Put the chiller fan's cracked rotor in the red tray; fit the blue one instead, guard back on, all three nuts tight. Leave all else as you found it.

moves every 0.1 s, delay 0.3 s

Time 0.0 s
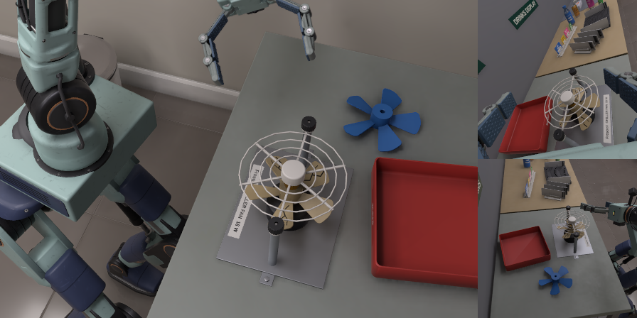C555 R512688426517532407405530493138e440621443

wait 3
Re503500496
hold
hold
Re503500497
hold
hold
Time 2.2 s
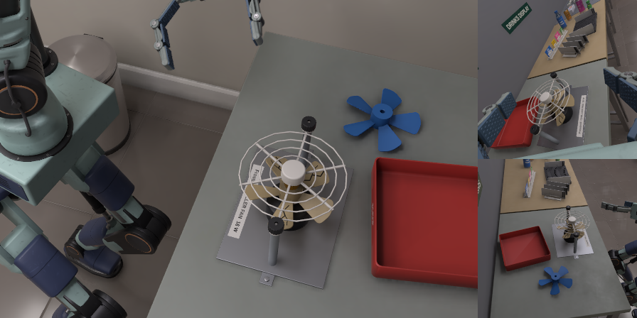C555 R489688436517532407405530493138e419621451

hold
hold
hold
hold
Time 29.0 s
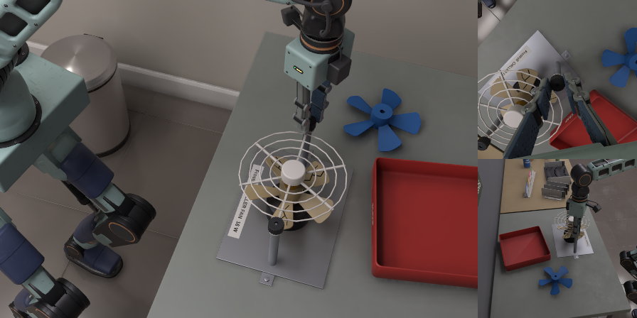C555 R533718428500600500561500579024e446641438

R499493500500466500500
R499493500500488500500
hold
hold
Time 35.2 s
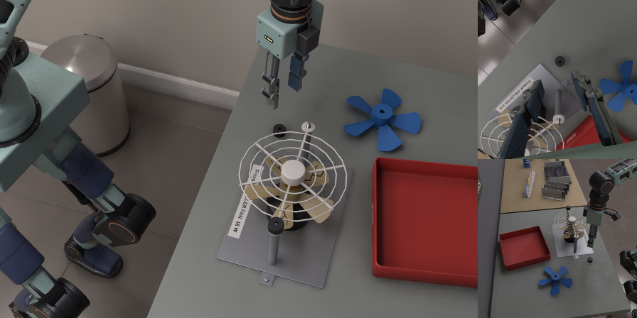C555 R523717444499600500578501563049e436633446

R495496448499554500500
R495499448499553501500
R495499447500553500500
R496499447500553500500
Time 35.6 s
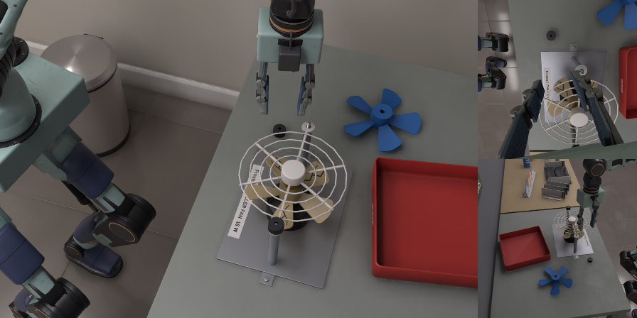C555 R521710427499600501599501485049e436633444

R495498447499553500500
R496499448499553500500
R496500449499553500500
R496503455499549500500
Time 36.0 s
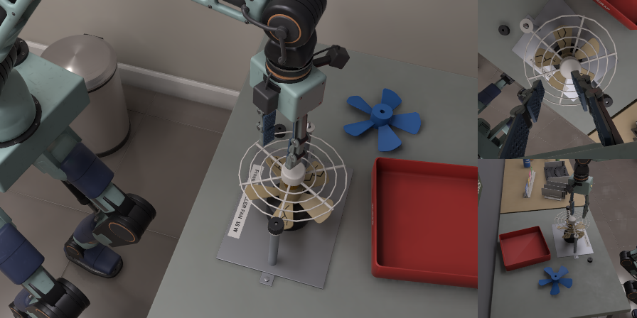C555 R519709403499600501557502418049e440636439

R497506468499539500500
R499506482499526500500
R500504493499513500500
R500502498
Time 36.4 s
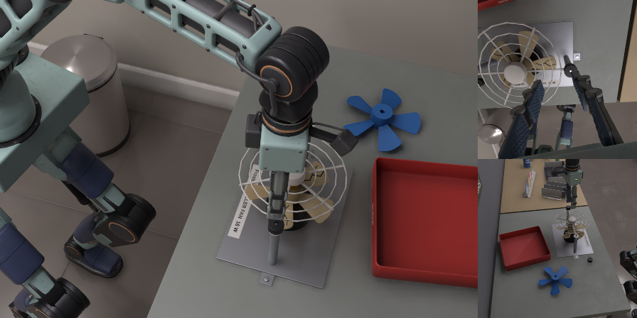C555 R517709382499600501482501402049e446642431

hold
hold
R500507501500499500490
R501514501
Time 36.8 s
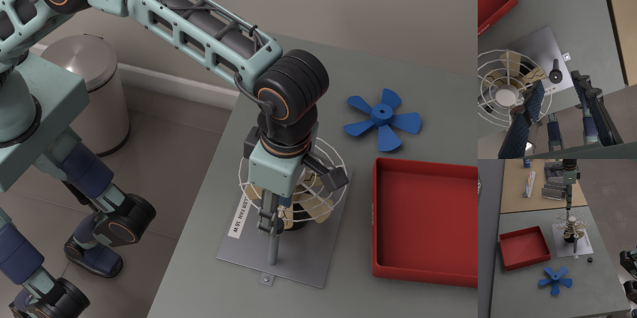C555 R517711377499600501458500409049e448644429

R502516501
R502515502
R501509501
hold
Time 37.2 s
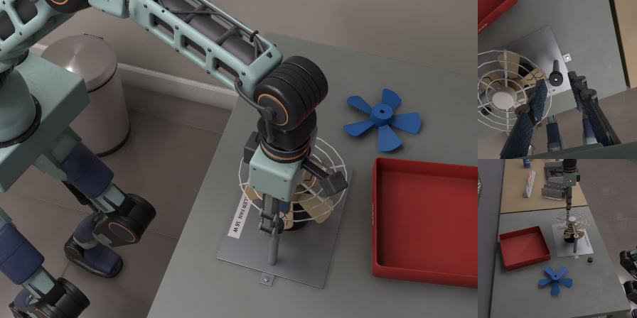C555 R517715377499600501458500409039e448645430

hold
R500500500500500500476
hold
hold
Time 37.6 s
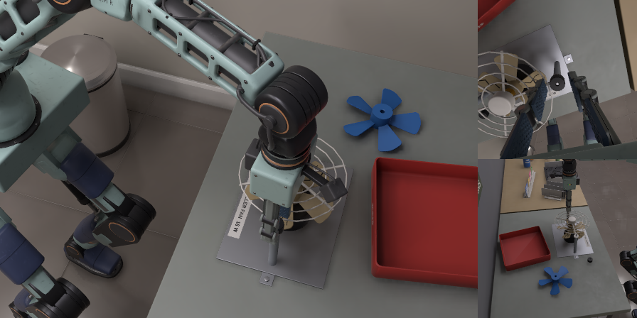C555 R518718377499600501458500409039e449645430

hold
hold
hold
hold
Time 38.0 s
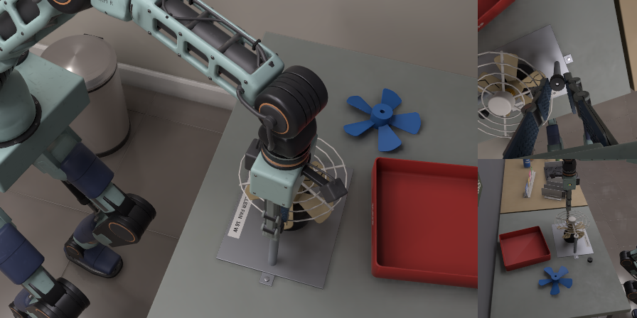C555 R518718377499600501458500409025e449645430

hold
R500499500500476500500
R500499500500452500500
R500499500500442500500
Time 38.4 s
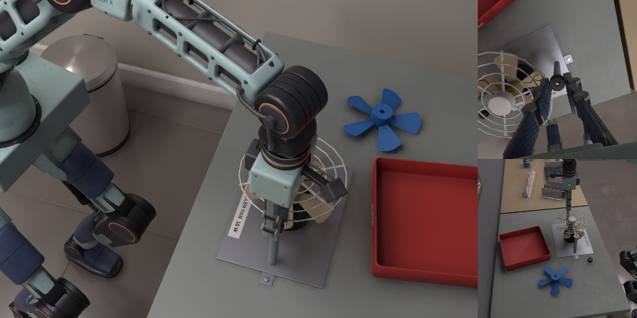C555 R518718377499600501458500409024e449645430

R500499500501443500500
R500499500501444500500
R500499500501443500500
R500499500501443500500
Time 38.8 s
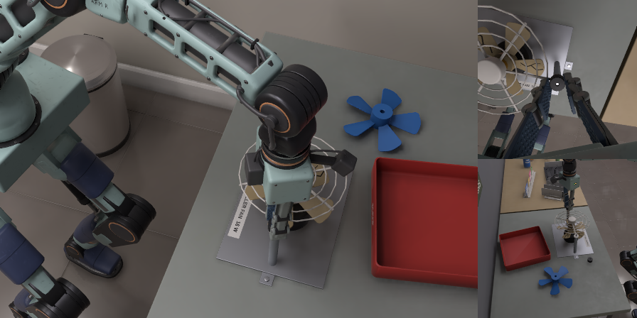C555 R518718377499600500526500403024e447644428

R500499500501442501500
R500499500501443501500
R500499500501442501500
R500499500501442501500
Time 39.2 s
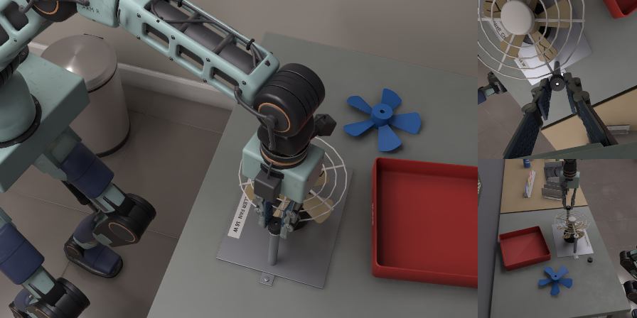C555 R518718377500600500590500457024e444642425

R500499500501442501500
R500499500500444501500
R500499500500442501500
R500499500500443501500
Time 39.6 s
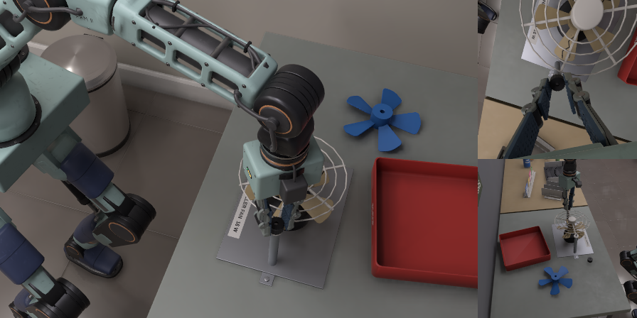C555 R518718377500600500591500542024e442642421

R500499500500442501500
R500499500500442500500
R500499500500443500500
R500499500500444500500
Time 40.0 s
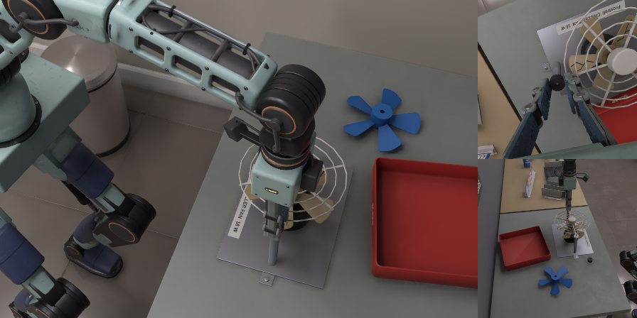C555 R518718377499600500526500597024e440643417

R500499500501443500500e494502488
R500499500501442501500
R500499500501442501500
R500499500501442501500
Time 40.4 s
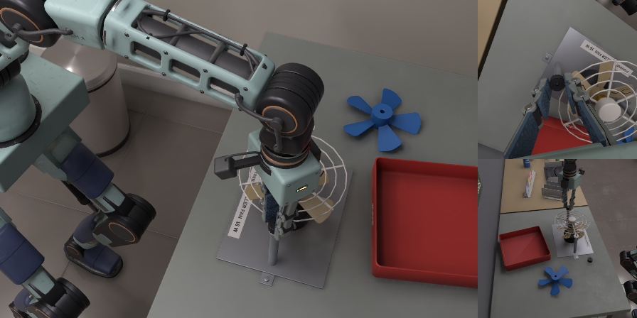C555 R518718377499600500443500582024e438643414

R500499500501442501500
R500499500500443501500
R500499500500442500500
R500499500500443501500
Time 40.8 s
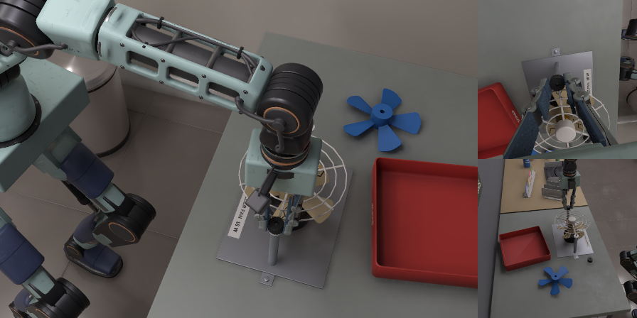C555 R517718377499600500400499509024e436644409

R500498500500447501511
R500498500500467500500
R500498500500488500500
R500500500
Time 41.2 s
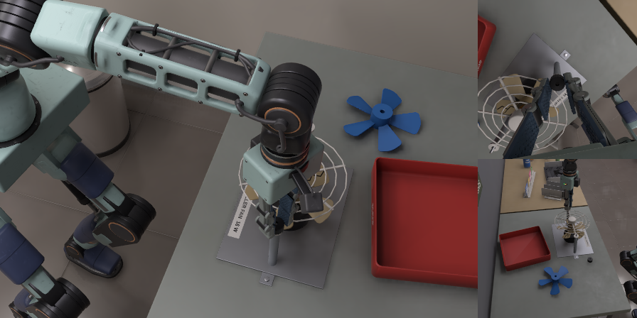C555 R517718377499600500429499430024e434645405

hold
hold
hold
hold
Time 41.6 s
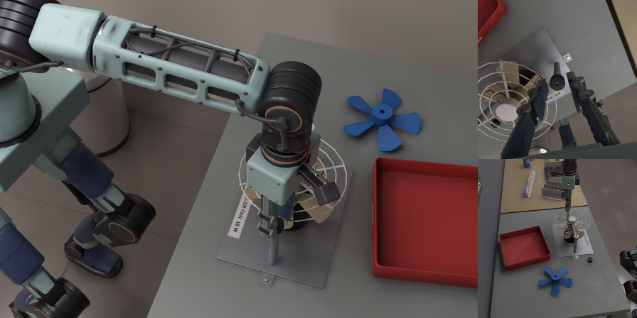C555 R517717377499600500444500417035e434646404

R500500500500524500500
R500500500500549500500
R500500501500557500500
R500500500500558500500
R500499500499558499500
R500499500499557499500
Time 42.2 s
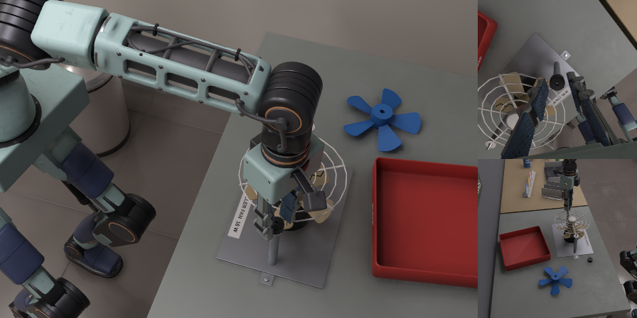C555 R517718377499600500418499442035e435645406

R500500500500556500500
R500501500500557500500
R500500500500558500500
R500499500500558500500
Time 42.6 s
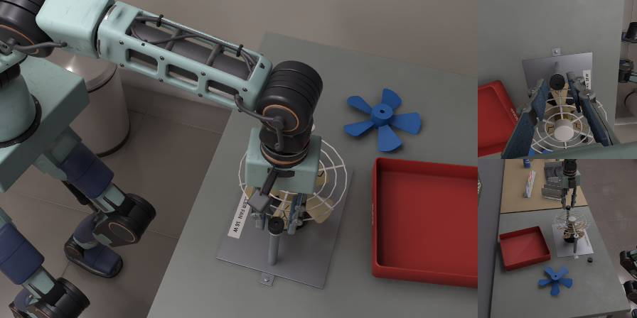C555 R517717377499600500403499526035e436643410

R500500500500557500500
R500501500499557500500
R500500500499558500500
R500500500500557500500
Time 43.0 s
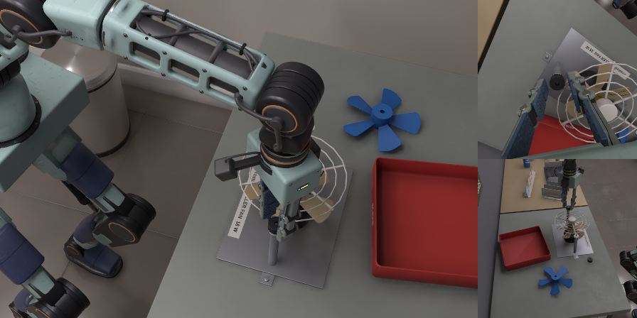C555 R517717377499600501449499586035e438643414

R500500500500557500500
R500500500499558500500
R500500500499557500500
R500500500500557499500
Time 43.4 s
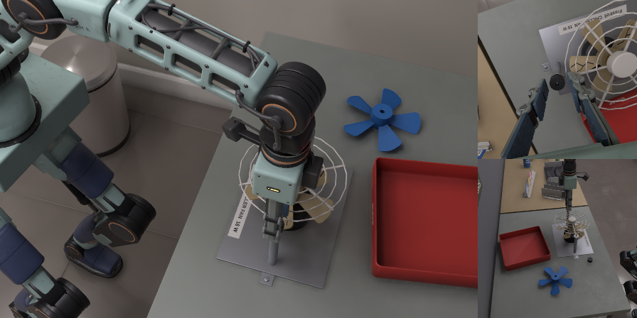C555 R518717377499600500542500591035e440642418

R500501500500557499500
R500500500499557500500
R500500500499558500500
R500500500500558500500
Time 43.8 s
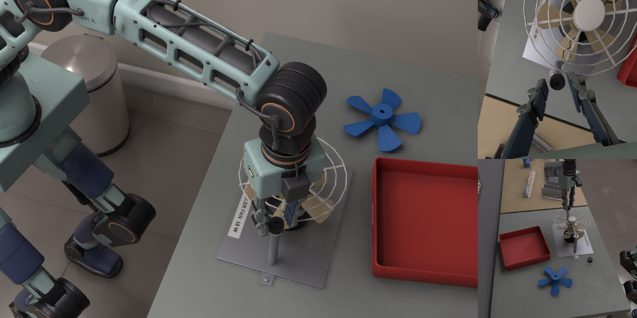C555 R518717377499600500593501536035e442642421

R500500500500557500500
R500500500499558500500
R500500501499556500500
R500501500500557500500
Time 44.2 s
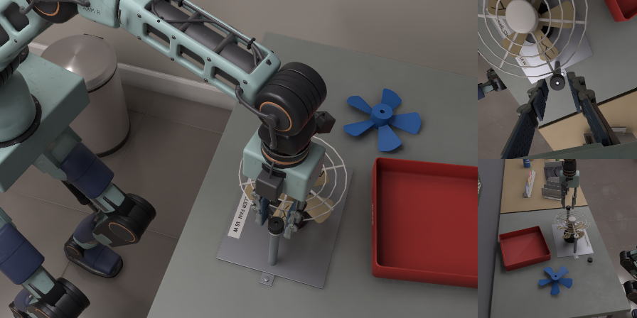C555 R518717377499600500582501443035e445643425

R500501500500558500500
R500501500499554500480
R500501500499533500500
hold
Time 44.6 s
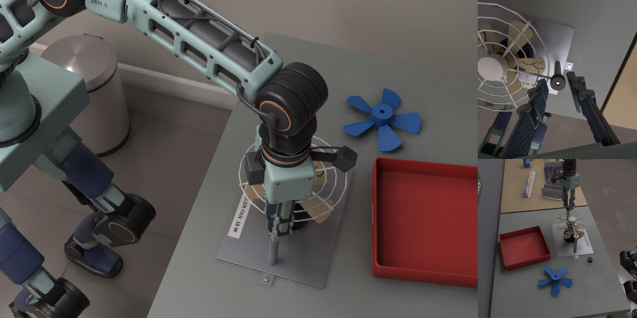C555 R518718377499600501509501400035e447644428

hold
hold
hold
R500500500500496500500
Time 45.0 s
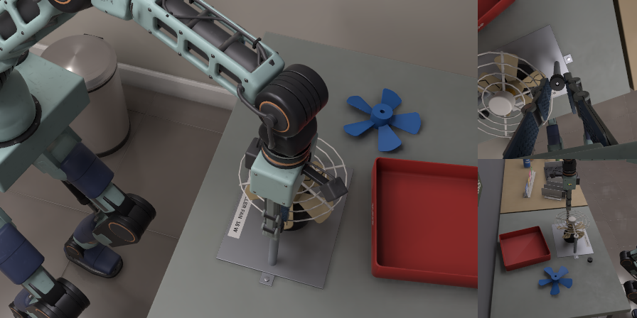C555 R518718377499600500458500409025e449645430

R500500500500476500500
R500500500501454500500
R500500500501444500500
R500500500501443500500
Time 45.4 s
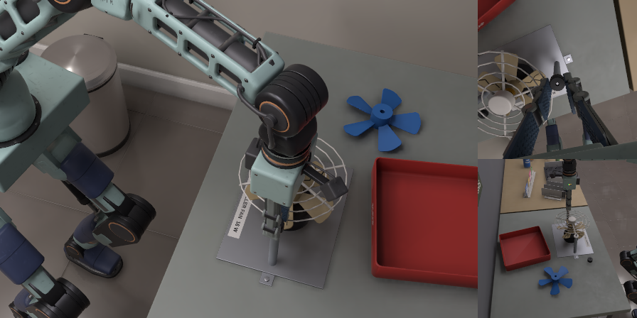C555 R518718377499600500460500408024e449645430

R500500500501442500500
R500500500501442500500
R500500500501442500500
R500500500501443501500
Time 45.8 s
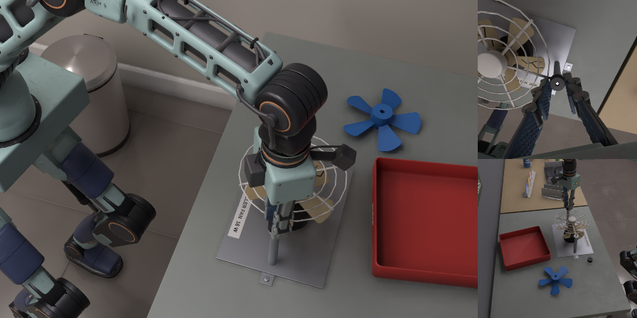C555 R518718377499600500525500403024e446643428

R500500500501443501500
R500500500501442501500
R500500500501443501500
R500500500501442501500
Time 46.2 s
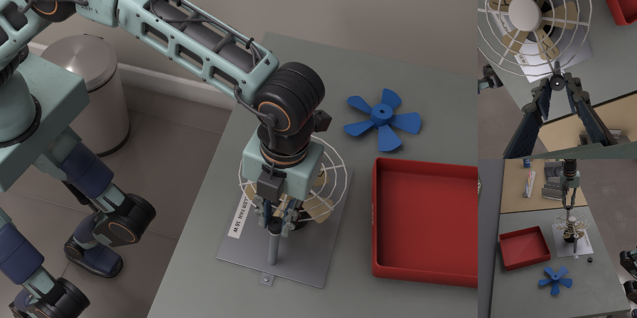C555 R518718377500600499594500467024e443642424

R500500500501443501500
R500500501500443501500
R500500501500443501500
R500500501500443501500e495502488
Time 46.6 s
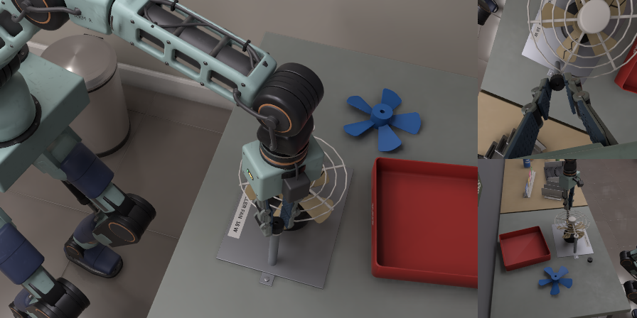C555 R518718377500600500586500552024e441642420

R500500500500443501500
R500500500500443501500
R500500500500443501500
R500500500500442500500
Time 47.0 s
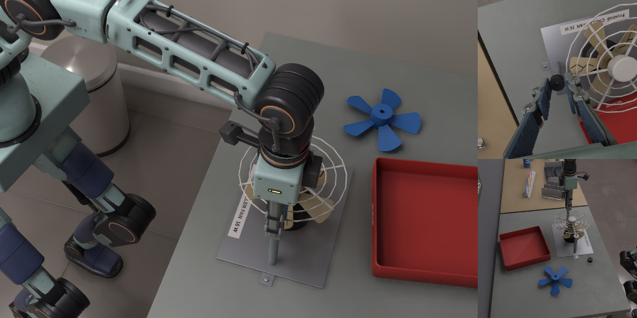C555 R518718377499600500515500599024e439642416

R500500500501443500500
R500500500501443500500
R500500500501443500500
R500500500501444501500
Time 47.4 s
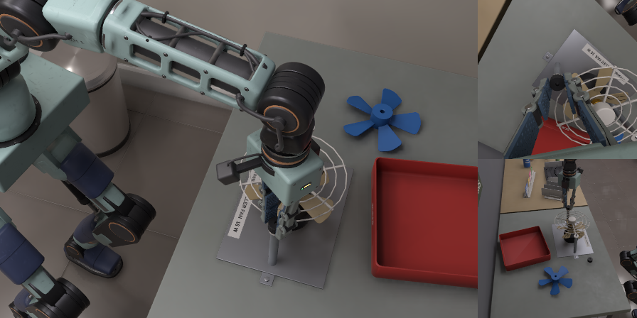C555 R518718377499600500434499575024e437643412

R500500500500442501500
R500500500500443501500
R500500500501443501500
R500500500501447501511
